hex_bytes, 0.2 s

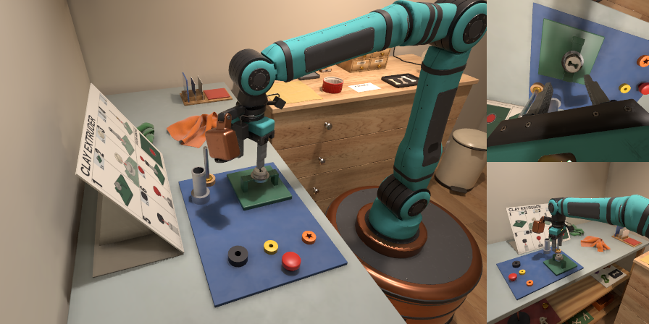R 20 455 659, 0 100 0, 73 0 -68, 60. Camera 578, 0 58 82, 100 -1 0

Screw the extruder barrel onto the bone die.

65469E75E803803481737
